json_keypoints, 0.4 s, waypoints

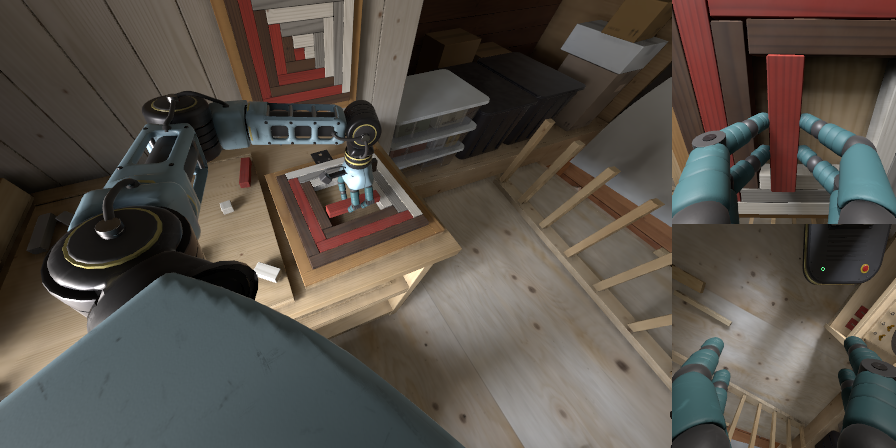R 310 -351 210, 0 0 -100, 0 100 0, 112, tips 19 -66 131, 19 66 131, -19 66 131, -19 -66 131. L 464 261 68, 0 0 -100, 48 88 0, 24, tips 18 20 130, 19 -20 131, -19 -20 131, -19 20 131. Base. Head 38 55. Camera 109 45 552, 45 35 -82, 61 -79 0
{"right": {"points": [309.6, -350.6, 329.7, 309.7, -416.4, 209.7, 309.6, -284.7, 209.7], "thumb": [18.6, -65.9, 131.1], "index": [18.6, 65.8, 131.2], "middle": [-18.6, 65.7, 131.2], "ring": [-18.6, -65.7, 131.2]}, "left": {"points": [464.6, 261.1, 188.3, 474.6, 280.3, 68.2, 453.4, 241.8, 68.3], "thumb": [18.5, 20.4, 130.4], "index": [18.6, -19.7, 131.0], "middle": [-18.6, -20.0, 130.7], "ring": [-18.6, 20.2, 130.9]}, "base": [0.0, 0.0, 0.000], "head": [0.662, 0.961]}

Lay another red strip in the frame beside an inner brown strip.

{"right": {"thumb": [18.6, -65.8, 131.2], "index": [18.6, 65.7, 131.2]}, "left": {"points": [464.7, 261.8, 165.6, 471.3, 274.5, 45.6, 457.2, 248.9, 45.7], "thumb": [18.6, 8.7, 126.8], "index": [18.6, -0.1, 123.5], "middle": [-18.6, -2.3, 124.2], "ring": [-18.6, 1.8, 124.0]}, "head": [0.660, 0.960]}
